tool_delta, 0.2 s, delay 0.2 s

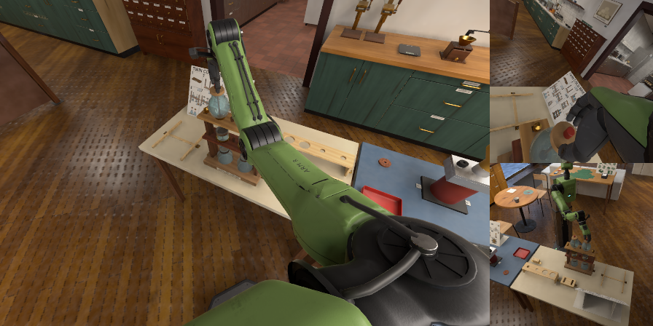R -103 366 643, -5 100 4, -26 -5 96, 40, tips 15 19 124, 23 74 126, 6 74 126, -10 41 66. Base. Head -25 52. Camera 803, 0 79 61, 100 0 0

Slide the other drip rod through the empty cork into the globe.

R498504477500500500499t500499500i501500500m500500500r500500499 B500500500
